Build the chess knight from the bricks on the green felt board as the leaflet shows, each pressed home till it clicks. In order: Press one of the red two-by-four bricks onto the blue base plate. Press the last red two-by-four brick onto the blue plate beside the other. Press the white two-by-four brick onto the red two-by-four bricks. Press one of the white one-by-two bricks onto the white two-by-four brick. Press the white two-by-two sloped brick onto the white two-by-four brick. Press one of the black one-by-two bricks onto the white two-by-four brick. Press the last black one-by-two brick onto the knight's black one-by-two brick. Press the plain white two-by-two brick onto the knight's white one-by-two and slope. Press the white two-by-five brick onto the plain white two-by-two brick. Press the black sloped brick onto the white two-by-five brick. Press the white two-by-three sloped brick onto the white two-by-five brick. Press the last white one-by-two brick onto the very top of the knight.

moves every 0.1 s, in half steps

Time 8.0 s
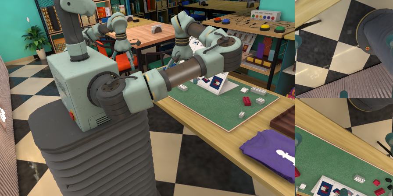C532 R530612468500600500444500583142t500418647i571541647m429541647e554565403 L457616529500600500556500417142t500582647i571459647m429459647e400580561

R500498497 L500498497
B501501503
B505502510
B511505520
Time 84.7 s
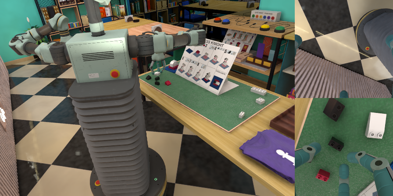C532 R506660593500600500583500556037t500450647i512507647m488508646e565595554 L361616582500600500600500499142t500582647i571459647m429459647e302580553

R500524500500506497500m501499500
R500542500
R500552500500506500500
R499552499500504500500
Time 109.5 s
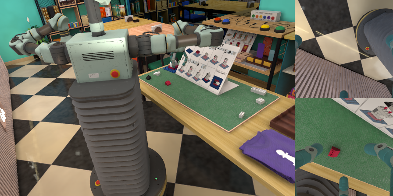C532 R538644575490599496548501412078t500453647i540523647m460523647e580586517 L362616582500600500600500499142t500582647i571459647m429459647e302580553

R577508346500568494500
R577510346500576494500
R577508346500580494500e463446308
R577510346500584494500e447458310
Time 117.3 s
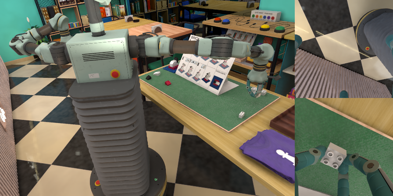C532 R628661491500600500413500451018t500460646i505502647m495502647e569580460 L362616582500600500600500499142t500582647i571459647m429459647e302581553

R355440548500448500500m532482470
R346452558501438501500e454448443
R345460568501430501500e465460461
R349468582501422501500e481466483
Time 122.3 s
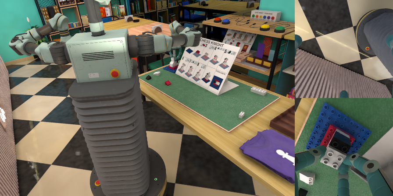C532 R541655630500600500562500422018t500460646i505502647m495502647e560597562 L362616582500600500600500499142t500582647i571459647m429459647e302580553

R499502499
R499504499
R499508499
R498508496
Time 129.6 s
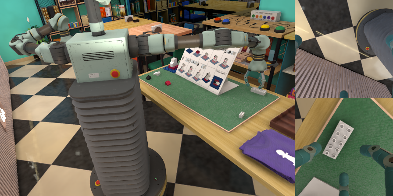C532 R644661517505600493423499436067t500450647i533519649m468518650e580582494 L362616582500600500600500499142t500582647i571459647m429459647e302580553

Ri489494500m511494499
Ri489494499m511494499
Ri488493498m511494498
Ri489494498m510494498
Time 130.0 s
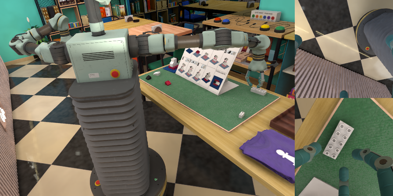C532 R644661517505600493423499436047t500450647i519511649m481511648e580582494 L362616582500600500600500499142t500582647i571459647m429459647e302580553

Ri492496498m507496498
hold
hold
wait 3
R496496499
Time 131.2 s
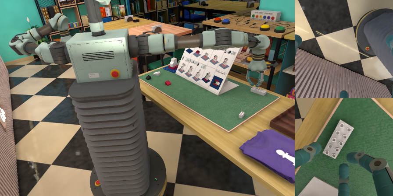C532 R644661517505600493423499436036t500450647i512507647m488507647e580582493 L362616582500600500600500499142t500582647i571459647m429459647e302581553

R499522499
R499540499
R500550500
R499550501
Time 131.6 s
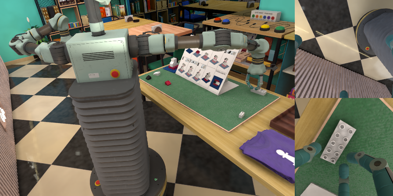C532 R644667517505600493423499436036t500450647i512507647m488507647e580584496 L362616582500600500600500499142t500582647i571459647m429459647e302581553

R500540500500502497500
R499524499
hold
R497502497
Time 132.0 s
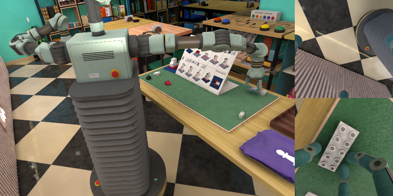C532 R644672517506600493423500437036t500450647i512507647m488507647e580586498 L362616582500600500600500499142t500582647i571459647m429459647e302581553

hold
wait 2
Rt500504500i496497500m504498500
Rt500505500i495497500
Rt500505500i495497500m504497500
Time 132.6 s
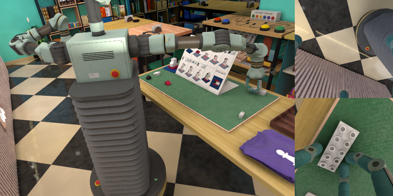C532 R644672517506600493423500437030t500453647i509505647m490506647e580586498 L362616582500600500600500499142t500582647i571459647m429459647e302581553

Rt500505500i495497500m505497500
Rt500505500
Rt500505499i497498499m504498499
Rt500501500m502499499
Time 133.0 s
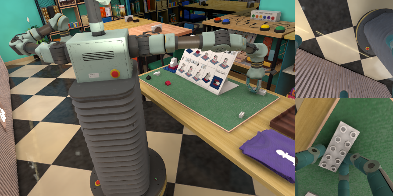C532 R644672517506600493423500437023t500458647i506503648m493504648e580586498 L362616582500600500600500499142t500582647i571459647m429459647e302580553

Rt500511498i485492490m514492491
Rt500521494i474485479m525486480
Rt500529490i467482470m532482471
R499494499
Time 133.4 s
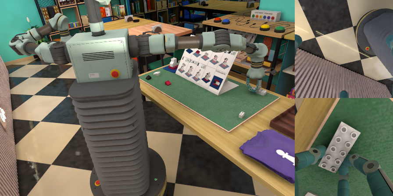C532 R644672517506600493423500437018t500460646i504502646m494502646e580586498 L362616582500600500600500499142t500582647i571459647m429459647e302580553

R499486499t500528490i468482471m532483472
R494472497
R483446492501502501500e495480452
R467422489501508501500e487462424
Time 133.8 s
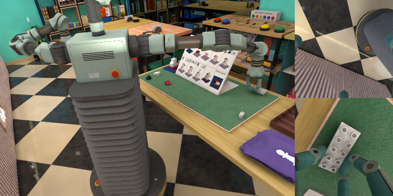C532 R644669517505600493423499437018t500461646i504502647m494502646e580584496 L362616582500600500600500499142t500582647i571459647m429459647e302581553

R438400479500520500500e479444392
R411388471499534499500e466428376
R385386464500550497500e456422369
R369390463501562499500e446424374
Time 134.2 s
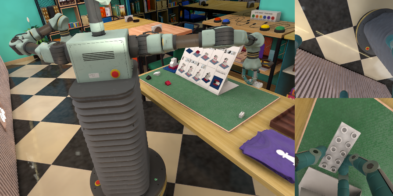C532 R635656514504600492416499446018t500461646i504502647m494502646e576575477 L362616582500600500600500499142t500582647i571459647m429459647e302580553

R354402471500574500500e443432390
R346412483500582500500e447446409
R341428510500588503500e457464432
R342442538500592503500e474482460
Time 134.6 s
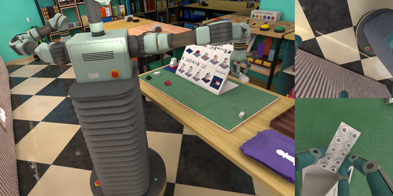C532 R610639510502600491401501488018t500461646i504502647m494502646e567565461 L362616582500600500600500499142t500582647i571459647m429459647e302581553

R348460571500592503500e497504492
R358476596500592503500
R367490615500590503500
R375498624500588503500
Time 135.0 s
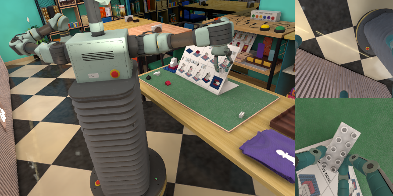C532 R587635523498600491407501536018t500461646i504502647m494502646e568567462 L362616582500600500600500499142t500582647i571459647m429459647e302581553

R381502630501580501500
R384504632501572501500e551554613
R384504632501558501500e548556632
R384502632501546501500
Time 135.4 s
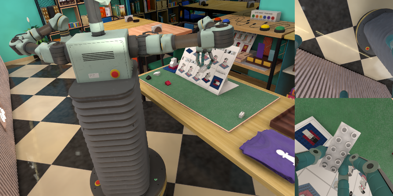C532 R569635544494600493428500569018t500461646i504502647m494502646e576574478 L362616582500600500600500499142t500582647i571459647m429459647e302581553

R384502632
R384502635501516501500
R384502635
R386504637
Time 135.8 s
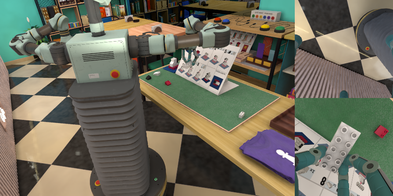C532 R551636566493600494437500578018t500461646i504502647m494502646e580582503 L362616582500600500600500499142t500582647i571459647m429459647e302581553

R396504640e480538687
R408506648e465534683
R426506657e450526678
R445510663e441522665
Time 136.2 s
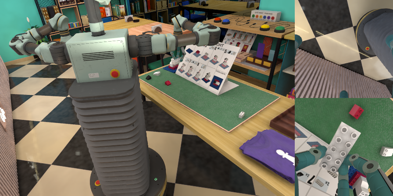C532 R537637589493600494437500578018t500461646i504502647m494502646e576587532 L362616582500600500600500499142t500582647i571459647m429459647e302580553

R468512667e433512652
R488514669e426504643
R505516671e418504633
R516520665501500499500
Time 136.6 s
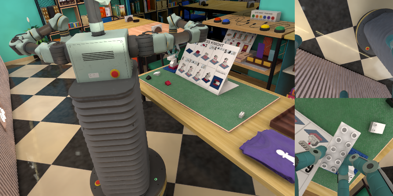C532 R533640615492600494437500578018t500461646i504502647m494502646e566589555 L362616582500600500600500499142t500582647i571459647m429459647e302581553

R521530645
R518538618
R514540577
R509536543
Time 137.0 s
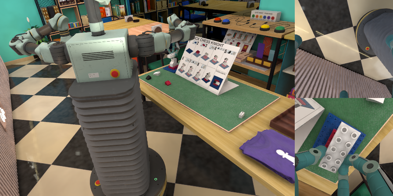C532 R535645636492599493437500578018t500461646i504502647m494502646e553590570 L361616582500600500600500499142t500582647i571459647m429459647e302580553

R507526517
hold
hold
hold
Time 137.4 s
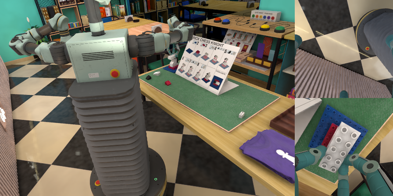C532 R536649639493600494437500578018t500461646i504502647m494502646e551591572 L362616582500600500600500499142t500582647i571459647m429459647e302580553

hold
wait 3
R503496497
hold
hold
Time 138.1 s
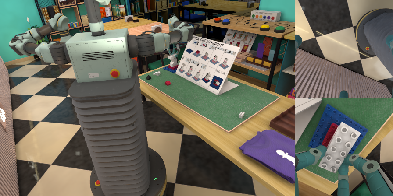C532 R536649639493600494437500578018t500461646i504502647m494502646e551591572 L362616582500600500600500499142t500582647i571459647m429459647e302580553

hold
R500498497
R500500497499500501500
R500502497499502504500
R500504497
hold
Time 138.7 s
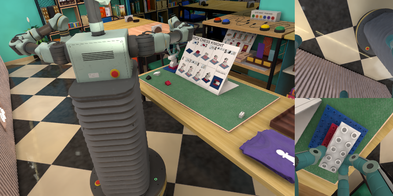C532 R537649639491599494438500578018t500461646i504502647m494502646e551592572 L362616582500600500600500499142t500582647i571459647m429459647e302580553

R500500497499500501500
hold
hold
hold
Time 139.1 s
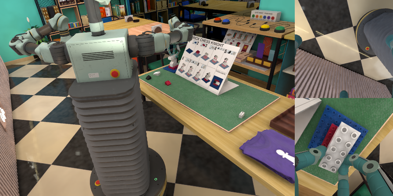C532 R537650639491599493438500578018t500461646i504502647m494502646e550592572 L362616582500600500600500499142t500582647i571459647m429459647e302580553

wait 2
R497498497
R497500497
R497504497
R500508497
R500510497
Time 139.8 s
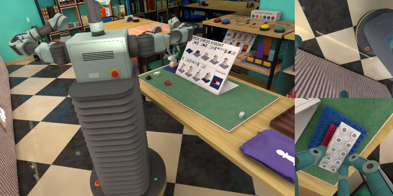C532 R536650639491599493438500578018t500461646i504502647m494502646e550592572 L362616582500600500600500499142t500582647i571459647m429459647e302580553

R500510497
R500514497
R500516497
R500520497
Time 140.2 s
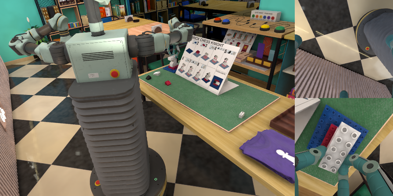C532 R536651639491599493438500578018t500461646i504502647m494502646e550593572 L361616582500600500600500499142t500582647i571459647m429459647e302580553

R500522497
R500522497
R501526496
R501528496
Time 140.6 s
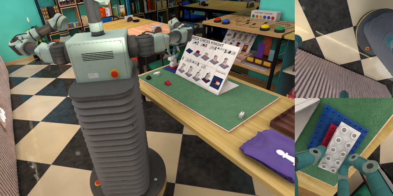C532 R536652639491599493438500579018t500460646i504502646m494502646e550593573 L361616581500600500600500499142t500582647i571459647m429459647e302580553

R501530496
hold
R501530496
R503500500500500500500
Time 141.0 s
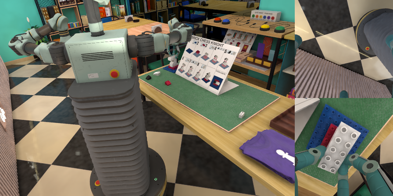C532 R536652639492599493438500579018t500460646i504501646m494501646e549593573 L361616581500600500600500499142t500582647i571459647m429459647e302581553

R501500499
hold
hold
hold
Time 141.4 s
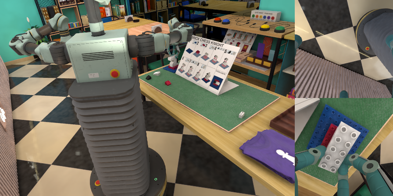C532 R536652639492599493438500579018t500460646i504501646m495501646e550593573 L361616582500600500600500499142t500582647i571459647m429459647e302581553

hold
R501502493t500525492i471484474m529485475
Rt500512498i485492491m514492491
R500500494t500499500i501500500m500500501
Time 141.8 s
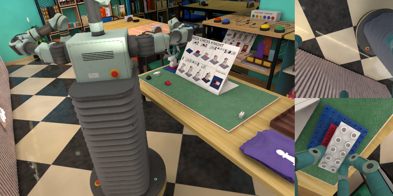C532 R536651639492599493438500578018t500460646i504502647m494502646e550593572 L361616582500600500600500499142t500582647i571459647m429459647e302580553

R500498494t500498500i501500500m499501500
R500488494t500498499i502501499m498501499
R498476493t500497500i503501499m497501499
R488460486t500491500i512507499m488507499
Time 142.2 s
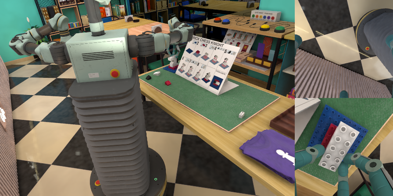C532 R536650638491599493438500579027t500455646i508504646m491504646e550592572 L362616582500600500600500499142t500582647i571459647m429459647e302580553

R470450476t500483501i527516500m474516500
R441460455501502499500t500483500i531519500m471518500
R414480437503504497500t500491500
R389508420504506496500t500499500m489507500
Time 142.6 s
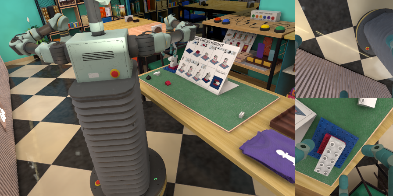C532 R529645634492600494439500579081t500438646i536521647m464520647e554590569 L362616582500600500600500499142t500582647i571459647m429459647e302580553

R375530409504508496500t500504500
R367542402505510494500t500506500i502501500
R366550401505510494500t500507500
R366550401505510494500t500507500
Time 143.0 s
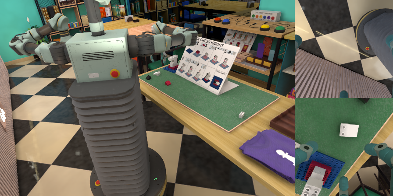C532 R507652618496600498443500582083t500446646i540523646m460523647e556597566 L361616582500600500600500499142t500582647i571459647m429459647e302580553

R369552404505510494500t500507500
R381546414504508496500t500506500e457562524
R398538425503508497500e453574520
R425528443e454570515
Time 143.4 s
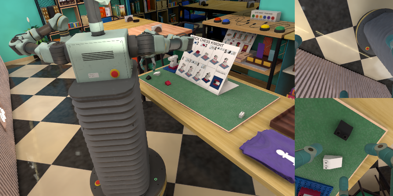C532 R489659605499600500447500585078t500452646i541523646m460523647e550607569 L361616582500600500600500499142t500582647i571459647m429459647e302580553

R450518460e466558507
R472510477e478536504
hold
hold
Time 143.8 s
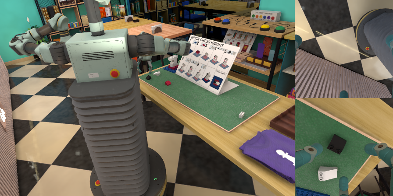C532 R484661601499600500447499585078t500452646i541523646m460523647e546614570 L361616582500600500600500499142t500582647i571459647m429459647e302580553

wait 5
R501500499
hold
hold
R501498499t500497500i490494501m511494501
